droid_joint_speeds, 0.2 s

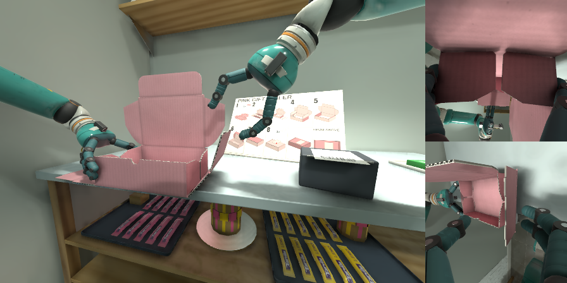R joints 122 60 -79 112 -78 43 -10, 490 60 955, 14 68 -72, 2 -73 -68, 75, tips 0 -47 146, 12 45 147, -12 46 146. L joints 92 96 -88 82 -17 70 -18, 493 346 836, 1 -81 -59, 100 1 0, 126, tips 0 88 137, 12 -82 141, -12 -87 137. Torso joints 365. Base. Head 14 8. Camera 182 22 947, 96 24 -14, 24 -97 0

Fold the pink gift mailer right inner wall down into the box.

[-1.19, 0.49, 0.54, 0.09, 0.86, -0.65, -1.51, 0.40, 0.000, 0.000, 0.000, 0.000, 0.000, 0.000, 0.000, 0.000, 0.000, 0.00, 0.00, 0.00, 0.00, 0.00, 0.00, 0.00, 0.00, 0.000, 0.000, 0.000, 0.000, 0.000, 0.000, 0.000, 0.000, 0.000, 0.000, 0.000, 0.000, 0.00, 0.00, 0.00]
